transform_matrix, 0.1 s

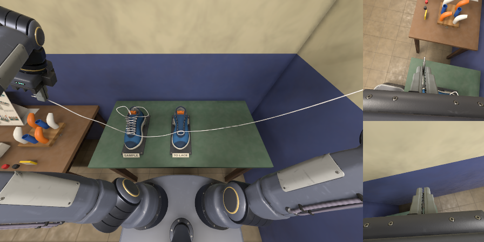R 340 -600 608, -9 -64 -77, -99 14 0, 3. L 364 488 509, -6 49 -87, 99 12 0, 4. Base. Head 0 54. Camera 45 0 802, 59 0 -81, 0 -100 0
right matrix: -0.107 -0.990 -0.088 0.340 -0.759 0.138 -0.636 -0.600 0.642 -0.001 -0.767 0.608; gripper: 0.003
left matrix: -0.102 0.993 -0.059 0.364 0.861 0.118 0.495 0.488 0.499 -0.001 -0.867 0.509; gripper: 0.004
base: 0.000 0.000 0.000
head: 0.000 0.942

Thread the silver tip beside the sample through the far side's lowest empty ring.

right gripper: 0.000
left matrix: -0.107 0.991 -0.075 0.355 0.807 0.131 0.576 0.534 0.581 0.001 -0.814 0.545; gripper: 0.000
